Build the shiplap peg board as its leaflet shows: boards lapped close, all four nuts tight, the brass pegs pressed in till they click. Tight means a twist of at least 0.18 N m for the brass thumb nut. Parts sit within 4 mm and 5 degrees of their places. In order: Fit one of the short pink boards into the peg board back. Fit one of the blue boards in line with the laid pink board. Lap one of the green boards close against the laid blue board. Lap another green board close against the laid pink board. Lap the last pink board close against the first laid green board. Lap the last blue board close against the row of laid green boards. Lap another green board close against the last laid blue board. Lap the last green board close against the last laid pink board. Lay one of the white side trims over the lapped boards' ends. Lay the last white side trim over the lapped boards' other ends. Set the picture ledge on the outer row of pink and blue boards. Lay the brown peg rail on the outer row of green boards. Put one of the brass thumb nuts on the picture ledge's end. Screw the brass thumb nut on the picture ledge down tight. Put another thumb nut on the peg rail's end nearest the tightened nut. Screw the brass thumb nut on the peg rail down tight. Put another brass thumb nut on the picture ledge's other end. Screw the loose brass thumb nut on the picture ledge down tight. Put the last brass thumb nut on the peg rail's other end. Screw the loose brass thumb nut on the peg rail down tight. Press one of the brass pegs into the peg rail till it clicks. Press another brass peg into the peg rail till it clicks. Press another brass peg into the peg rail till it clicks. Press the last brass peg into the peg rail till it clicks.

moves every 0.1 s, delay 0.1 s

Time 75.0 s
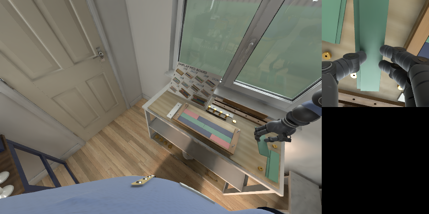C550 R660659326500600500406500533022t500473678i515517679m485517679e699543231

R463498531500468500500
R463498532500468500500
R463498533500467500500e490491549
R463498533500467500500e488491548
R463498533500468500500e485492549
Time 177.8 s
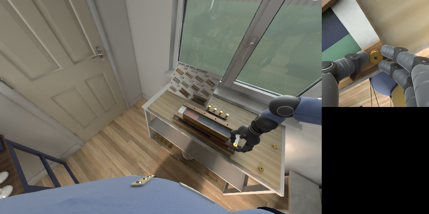C550 R623669318500600499521499402019t500476676i515519678m485517679e696539254

R501499500500549500500t500512496i500490497m500490496
R501499500500549500500e501501495
R500499499500549500500t500508498m500489497
R500499499500549500500t500507498m500489496
R501499498500549500500e501503494
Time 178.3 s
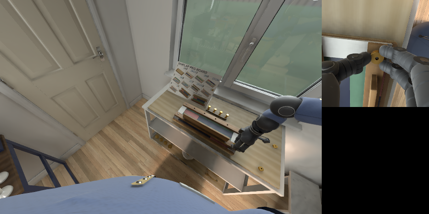C550 R624669318500600500437500423014t500481675i515516677m485518678e696540253

R501499498500545500500t500505499i500496499m500493498
R501499499500531500500t500501500i500499500m500498500
R500499499500511500500t500499500i500501500m500501500
R500499500500483500500t500497500i500502500m500502500
R499499501500461499500t500496499i500503499m500503499e500499501
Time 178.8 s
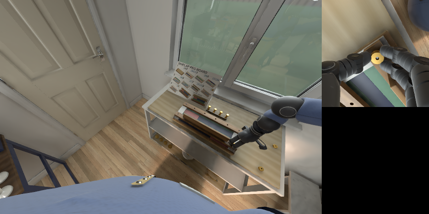C550 R624668318500600500403500474016t500481676i515518678m485520679e697541251

R498499501500452499500t500496500
R497498500500451499500t500499500e501497500
R497498500500451500500
R497498500500451500500t500500501i500502501m500502500e500498500
R497499500500451500500t500498501i500503501m500501500
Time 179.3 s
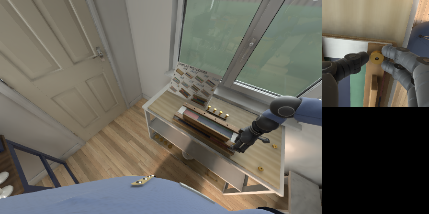C550 R623669318500600500451500413022t500477675i515520677m485523678e696540253

R497498499501451500500e499499499
R497499499501450500500t500499501i500501501m500499500
R497499499501460500500t500504501i500496501m500495500
R498500499500476500500i500496500
R499501499500489499500t500506500i500495500m500495500
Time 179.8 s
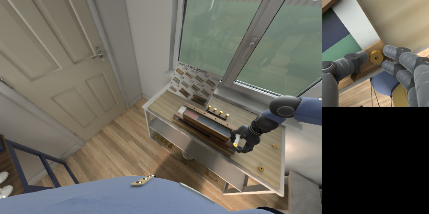C550 R623669318500600500534500406024t500476677i515522678m485523678e696539254

Rt500501500i500494500m500495500
R499500499500499500500m500495500
Rt500505498i500498499m500497499
Rt500510496i500496497m500495497
R499500500500501500500t500515494i500493496m500493496
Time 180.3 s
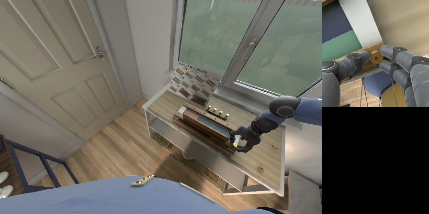C550 R623669318500600500544500410017t500479677i515518679m485518679e696539254

R499499499500509500500t500520492i500487495m500488495
R500499499500522500500t500523490i500484494m500484494
R500499499500534500500t500522490
R500499499500542500500
R500499499500546500500e501503496
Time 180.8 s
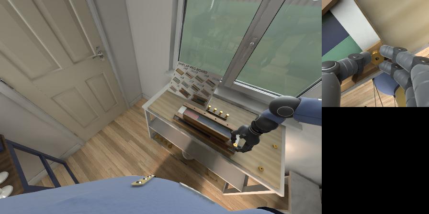C550 R623669319500600500518500402013t500482676i515517677m485518677e696540253

R499499499499547500500
R499499499499547500500t500519492i500487495m500485494
R500499499500547500500t500521491i500486495m500484494e501502495
R500499499500547500500
R500499499500547500500
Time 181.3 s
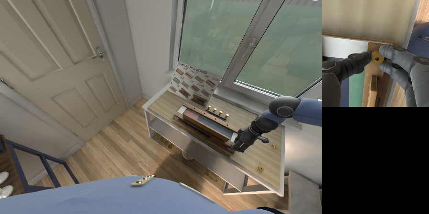C550 R623670318500600500438499421013t500482676i515516677m485518678e696542253

R500499500500541500500t500520491m500482493
R500499500500532500500e501502495
R499499500500521500500
R499500499499511500500t500523489i500483493m500485494
Rt500524489m500488495
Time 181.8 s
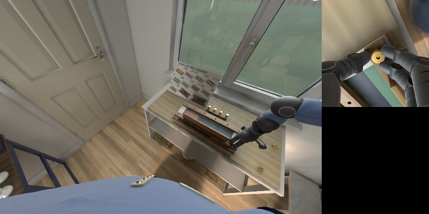C550 R624669319500600501404500472016t500479677i515519678m485516677e697542251

hold
Rt500523490i500483494m500489496
R500499497499500500500t500511495i500491497m500495498
R500497497499494500500t500499500i500500501m500499500
R500497497499481500500t500498500i500502500m500501500
R499497498499465500500t500497500i500503500m500502500e500496500
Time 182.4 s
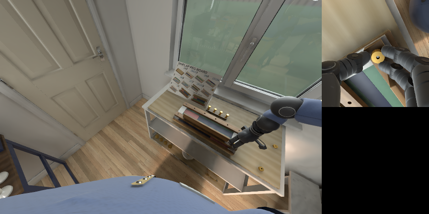C550 R624669318500600501405500469017t500479677i515520678m485517677e697542251

R499497499500455500500t500495500i500504499m500503499
R498498500500451499500t500496500m500503499
R498499499500453499500t500506499i500495500m500501500e500499501
R498500500500466500500t500506499i500496500m500502501
R498500501500482500500t500506499i500496500m500502501
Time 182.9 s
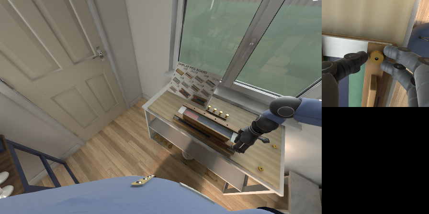C550 R623669318500600500453500412024t500476677i515523678m485521677e696542252

R498501499500493500500t500501500i500495500
Rt500499500
R499499499i500495500
Rt500501500i500499500
Rt500510497i500494498m500493498
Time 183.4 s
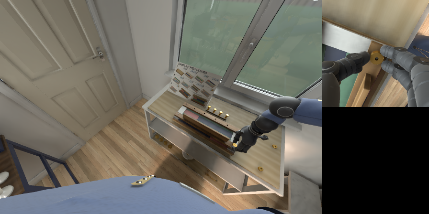C550 R623670319500600500468500405019t500479677i515517678m485523678e696542253

Rt500518493i500488495m500487496
R499499499500503500500t500522490i500483493m500483494
R498499499500513500500m500486495
R498499499500523500500t500521491m500486495
R498498500500532500500
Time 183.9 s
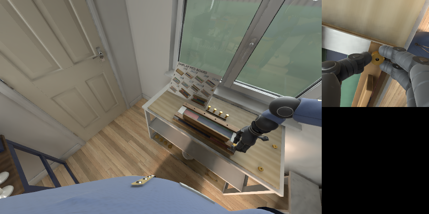C550 R623670318500600499457499410012t500482676i515515677m485519677e696542253

R498498500500536500500m500485495e500501498
R498499500500532500500i500487495m500484494
R498498500500523500500
R498498501501513500500
Ri500490496m500482494
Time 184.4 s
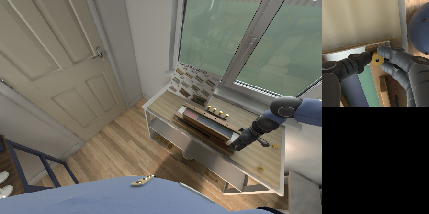C550 R624670318500600499419499441012t500482676i515512677m485521677e696542252

hold
hold
R497497502500497500500t500515494i500493497m500487496
R498496501500489500500t500504498i500498499m500496499
R497496501500473500500t500499500i500501500m500501500e499497501
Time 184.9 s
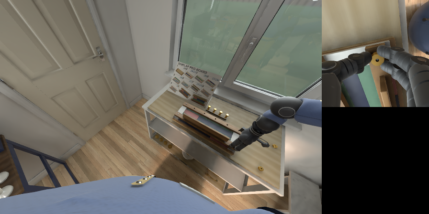C550 R624669318500600500421500439012t500482676i515512677m485521678e697542251

R496496502500459499500t500497500i500502500m500502500e500497502
R496496502500451499500t500497500i500503500m500504500e500498502
R496497501500449500500t500496500i500502499m500505500e501498499
R497498500500449500500m500502500e500498500
R497499499501450500500m500498500
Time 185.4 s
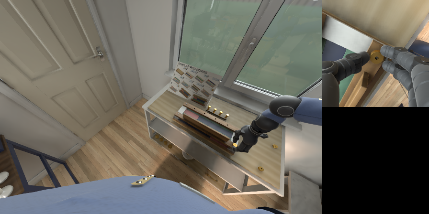C550 R623669319500600499487499401022t500477676i515519678m485525678e696541253

R497499499501455500500t500505500i500501500m500496500
R498499499500469500500t500505500i500502501m500496500e500499499
R499501499500484500500m500496500
R499501500500494500500t500499500m500496500
Rm500496500
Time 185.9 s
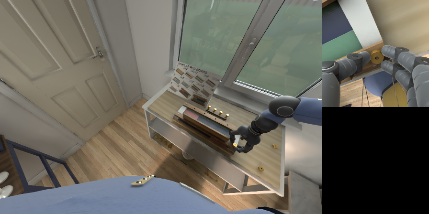C550 R623669318500600500543500410019t500480677i515520678m485521678e696540254

Rm500496500
Rt500501500m500499500
R499499499500503500500t500510497i500493498m500494498
R498499499500512500500t500518492i500487495m500489495
R498499499500522499500t500522490i500484494m500484494
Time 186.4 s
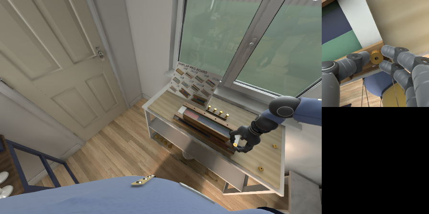C550 R623669318500600500541500409016t500480676i515518678m485518678e696540254

R499498499500530500500m500485494
R499498499500531500500e501501496
R500498499500526500500i500485494
R499498499500519500500
R499498499500510500500
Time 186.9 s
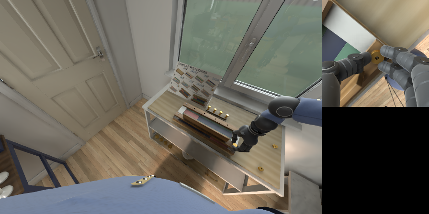C550 R623670319500600500495500400013t500482675i515517677m485516677e696541254

hold
hold
R500498499500520500500
R500499499500536500500e501502495
R500499499500528500500
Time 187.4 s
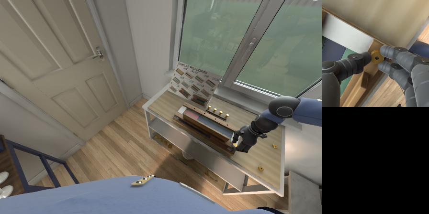C550 R623670319500600500473500404013t500482675i515517677m485516677e696542253

R499498499500511500500
R498498500i500488495m500485494
hold
R498498500500502500500
R498498500500512500500
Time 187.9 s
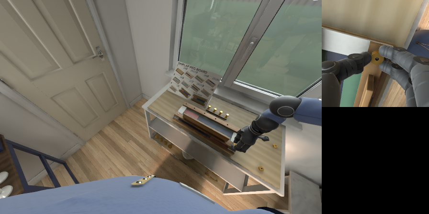C550 R623669319500600500457500410012t500482675i515515676m485518677e696541253

R499498500500522500500
R499498500500525500500
R498499500500522500500i500491496m500482493e500500499
R498499501500514500500
Ri500493498m500480493
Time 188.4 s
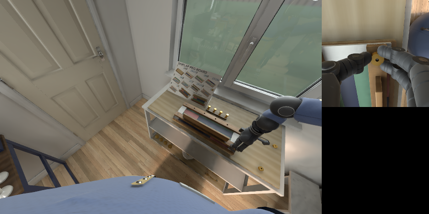C550 R624670318499600499430499429012t500482675i515513676m485520677e696542252

hold
R497498502501501499500
hold
hold
R497498502500495500500t500515494i500496498m500484495
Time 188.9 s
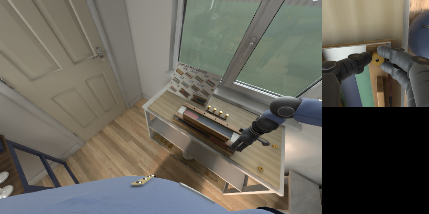C550 R624670318500600499428500431012t500482675i515512676m485520678e696542252

R496497502500488500500t500505498i500498499m500494498
R496496502501478500500t500499500i500501500m500501500
R496496502501470500500t500498500i500502500m500502500
R496496502501466500500t500497500i500502500m500503500e499497501
R496497501501464499500t500501500i500499500m500498500
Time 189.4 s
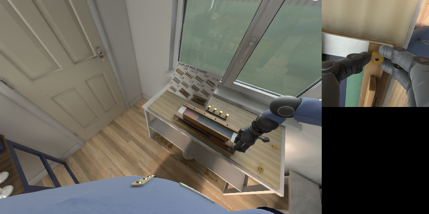C550 R623669318500600499456499410017t500480676i515516677m485522678e696542252

R496497501501459499500t500510497i500491498m500491498
R496498500500453500500t500519493i500484494m500484495e500499500
R497498500500460500500t500520491i500480492m500484494
R498499500500475500500t500519492i500480492
R498500499500488500500m500487495
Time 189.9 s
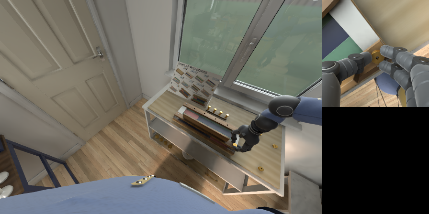C550 R622669319500600500524500403012t500483675i515517678m485517677e696540254

R499500499500495500500i500480492
hold
hold
R499502500500502500500
R499504500500505500500
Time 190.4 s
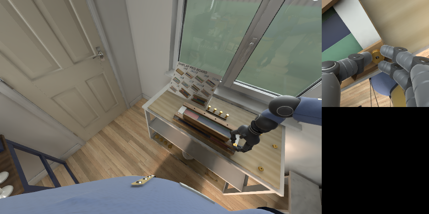C550 R622669319500600500530500405012t500483675i515518678m485516676e696540254

R499503499500509500500
R499503499500512500500
R498502499500515500500
R497501499499518500500e500500501
R496501499499521500500
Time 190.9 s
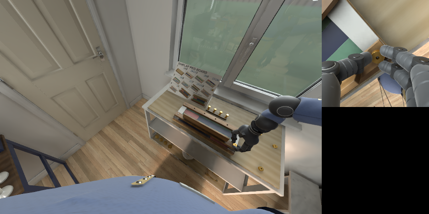C550 R623669319500600500511500401012t500483675i515517678m485517677e696541254

R496501500500521500500
R495501500500518500500
R495501500500514500500
R495501500500509501500i500484493m500485495
R494501500500504501500
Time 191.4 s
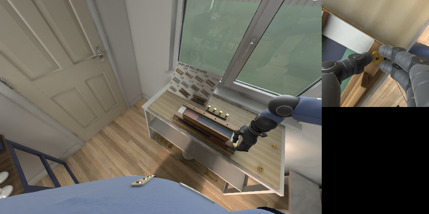C550 R623669319501600500482500402012t500483675i515515678m485519677e696541255

hold
hold
R496500500500500500500t500510497i500492497m500492498
R497499500t500499500i500499500m500499500
R497498500500500501500t500498500i500502500m500501500
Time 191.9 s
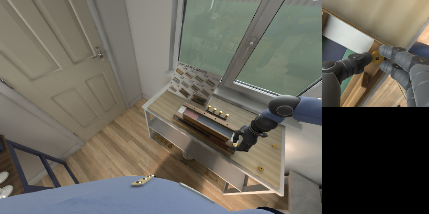C550 R623669319501600500482500402013t500483675i515515678m485519678e696541254

R497497500t500497500i500503500m500502500
R497493500t500497500i500504500m500503500
R498490499t500494500i500508499m500506499
R503488495500497500500t500494501i500508499m500504500e502495487
R510488489500492499500i500506500
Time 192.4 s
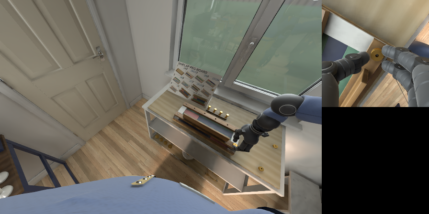C550 R623666318500600500482500402024t500477675i515522678m485524677e696540252

R520491479500485499500t500497501
R530496469500478500500
R537499463500473500500
R539499460500470499500
R540499459500469499500
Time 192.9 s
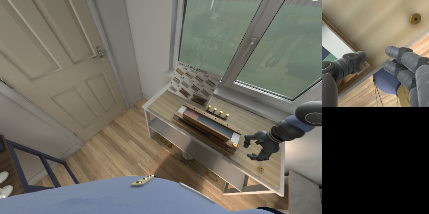C550 R637664305500600500518500402031t500473677i515527678m485526678e699544228

R539501461500470499500
R534512466499474499500
R525524474499480499500
R514528485499488499500
R505523494
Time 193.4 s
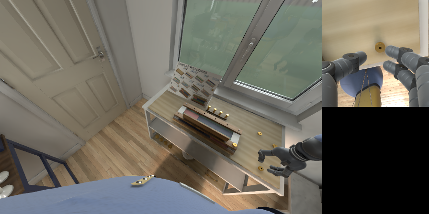C549 R655671288499600499560500420031t500473677i515527678m485526678e696554197

R500512499
R499503499501500499500
hold
hold
R498501500500496500500
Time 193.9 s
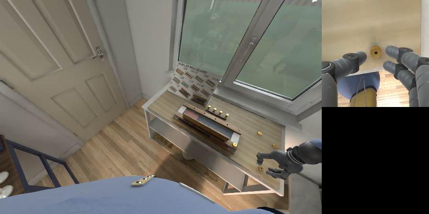C550 R656676287501600500562499421031t500473677i515527678m485526678e696554196

R497504500500492500500
R497507500500493500500
R498509499
R499512499
R499513500t500504500i500496500m500497500
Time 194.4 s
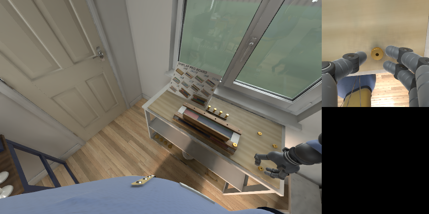C550 R655680287500600499568499427031t500473677i515527678m485526678e697554198

R499509500t500505500i500495500m500496500
Rt500505500i500495500
R499500498t500505500i500495500m500496500
R499500498t500505500i500495500m500496500
Rt500505500i500495500m500496500
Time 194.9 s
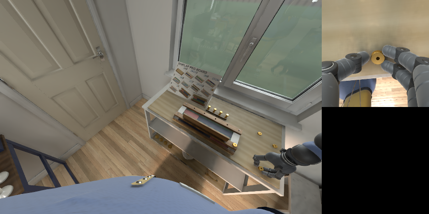C550 R655683288500600500568500427021t500478677i515521678m485521678e697554199

Rt500505500i500495500m500496500
Rt500501500i500499500m500501500
R499500499t500508497i500494498m500495498
R499498499t500515493i500489495m500490496
R499494499t500520491i500485494m500485495
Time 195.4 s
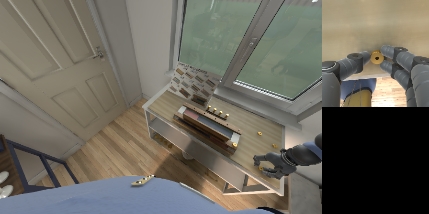C550 R655683288500600500568500427016t500481677i515519678m485519678e697554199

R499484499t500518492i500485494m500486495
R498473502500498500500i500485494m500486495
R496461511500494500500
R494456522500488500500
R491465539499478499500
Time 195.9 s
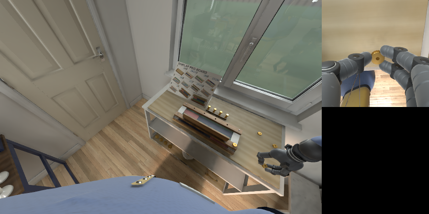C550 R654670291500600500572500431013t500482676i515518678m485518677e697553197

R488479553499470499500
R485491562499466500500
R485496563500465500500
R485497562500464500500
R485497559500465500500
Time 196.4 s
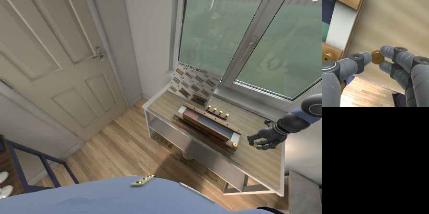C550 R648663319500600499598499480013t500482676i515518678m485518677e699546228

R486498555501468500500
R488499548501473500500
R491503533501481500500
R494506519501488500500
R498505507
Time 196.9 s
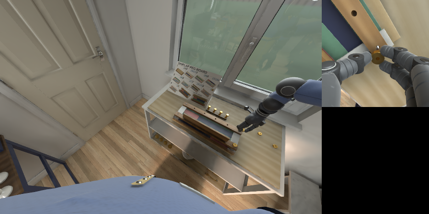C550 R643664343500600499596500528013t500482676i515518678m485518677e696543256

hold
hold
R498498499
hold
hold
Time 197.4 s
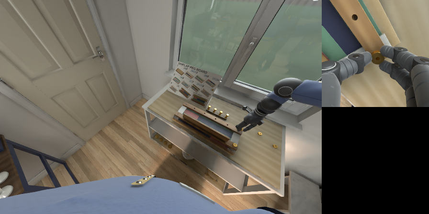C550 R642665344500600500595500530013t500482676i515518678m485518677e695544258

R499500500501501500500
R499502500501503500500
R499503500
R499502499
R499502499e499498502
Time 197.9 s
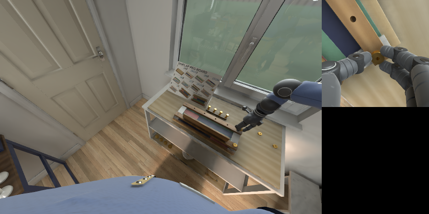C550 R642667345500600500596500528013t500482676i515518678m485518677e695545258

R499503499e499499502
R498502500
R499501499
hold
hold
R499500500500520500500t500516493i500487495m500487495
